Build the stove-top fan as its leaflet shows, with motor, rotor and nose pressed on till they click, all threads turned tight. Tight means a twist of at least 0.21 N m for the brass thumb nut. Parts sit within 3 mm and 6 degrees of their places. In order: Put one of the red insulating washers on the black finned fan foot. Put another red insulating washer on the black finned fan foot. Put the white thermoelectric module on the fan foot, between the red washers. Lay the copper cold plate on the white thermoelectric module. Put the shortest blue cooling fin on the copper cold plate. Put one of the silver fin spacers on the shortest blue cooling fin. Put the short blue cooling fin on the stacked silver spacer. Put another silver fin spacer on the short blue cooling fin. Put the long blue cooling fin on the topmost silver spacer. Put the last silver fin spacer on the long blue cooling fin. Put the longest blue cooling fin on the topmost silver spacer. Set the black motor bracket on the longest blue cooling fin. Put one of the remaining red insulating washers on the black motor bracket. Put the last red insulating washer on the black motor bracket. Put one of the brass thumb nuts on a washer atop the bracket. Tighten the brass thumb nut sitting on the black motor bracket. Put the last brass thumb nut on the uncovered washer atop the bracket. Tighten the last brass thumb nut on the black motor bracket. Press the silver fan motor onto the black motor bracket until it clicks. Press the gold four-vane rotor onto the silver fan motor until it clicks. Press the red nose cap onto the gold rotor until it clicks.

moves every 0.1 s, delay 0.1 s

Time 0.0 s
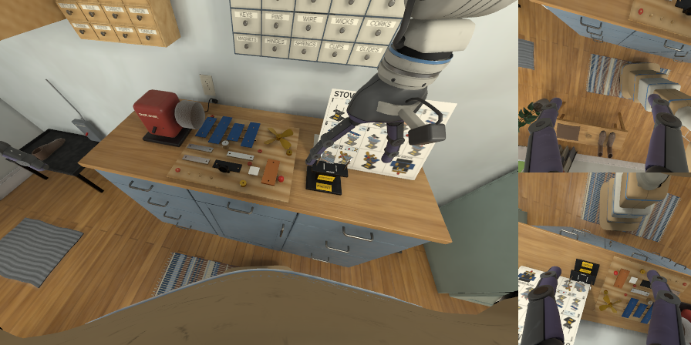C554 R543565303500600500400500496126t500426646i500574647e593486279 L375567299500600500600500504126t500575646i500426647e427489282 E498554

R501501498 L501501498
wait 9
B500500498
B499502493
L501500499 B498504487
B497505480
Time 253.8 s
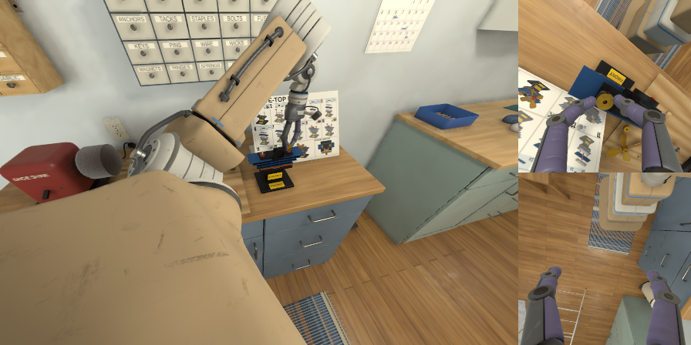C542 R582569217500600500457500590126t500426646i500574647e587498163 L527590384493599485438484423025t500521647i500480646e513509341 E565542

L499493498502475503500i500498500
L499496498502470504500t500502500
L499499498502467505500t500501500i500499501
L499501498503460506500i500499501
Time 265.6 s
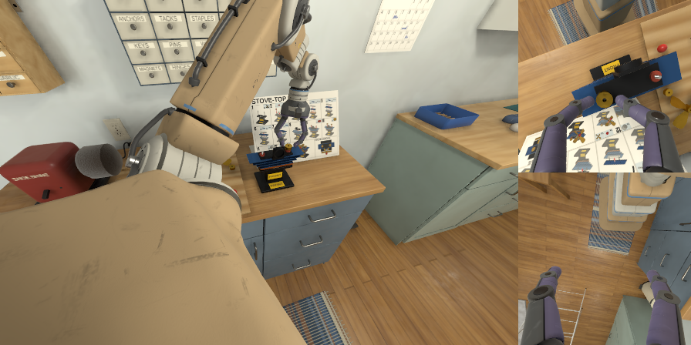C542 R582569217500600500457500590126t500426646i500574647e587498163 L527588384492599485400492498031t500525646i500477646e504499340 E565542

L500507498503472504500
L500506498503474504500
L499503498502484502500
hold
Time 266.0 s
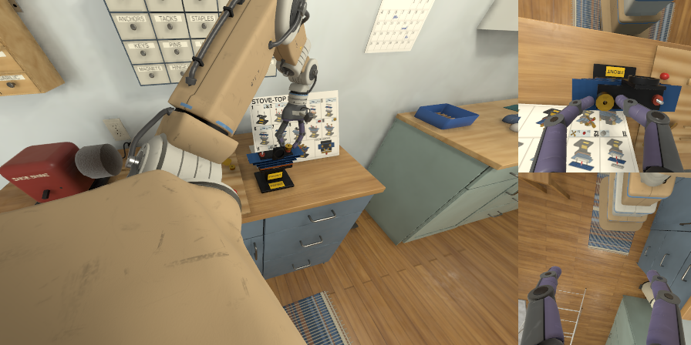C542 R582569217500600500457500590126t500426646i500574647e587498163 L527591383492599485410487459031t500525646i500477646e503500341 E565542

hold
L500500499500500500500
hold
hold
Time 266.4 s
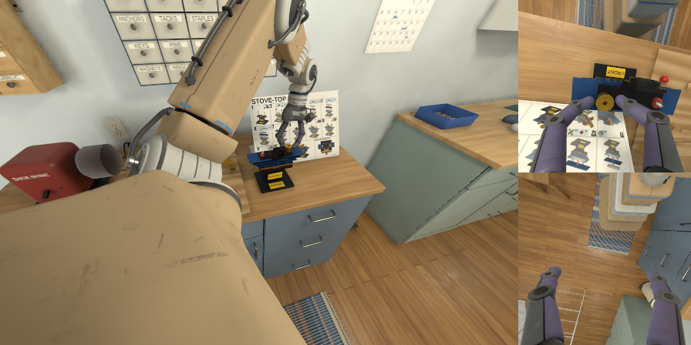C542 R582569217500600500457500590126t500426646i500574647e587498163 L527591384493599485411487457031t500525646i500477646e503499341 E565542

L499501498t500495500i500505500
hold
Lt500495500
Lt500498499
Lt500494498i500508497
Lt500490496i500515495
L499500498500502500500t500489496i500516494
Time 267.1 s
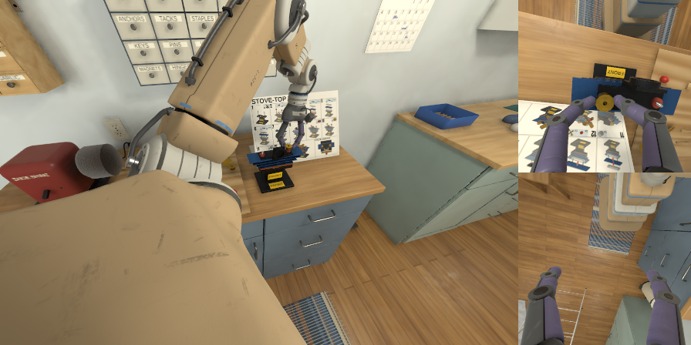C542 R582569217500600500457500590126t500426646i500574647e587498163 L527591384493599485411487457025t500521646i500479647e503500341 E565542

L499500499499513498500t500488496i500516494
L499500499498525496500
L499500498498529496500
L500500499498532495500
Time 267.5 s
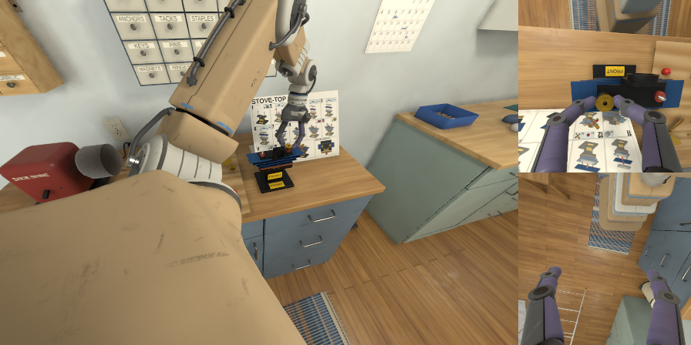C542 R582569217500600500457500590126t500426646i500574647e587498163 L527591384493599485406488469022t500520646i500481646e504500341 E565542

L500500499497540494500t500493498i500511497e509507501
L500500499496548493500t500494498i500509497
L499500498496553492500t500495498i500507498
L499500498496555491500t500493498i500508497
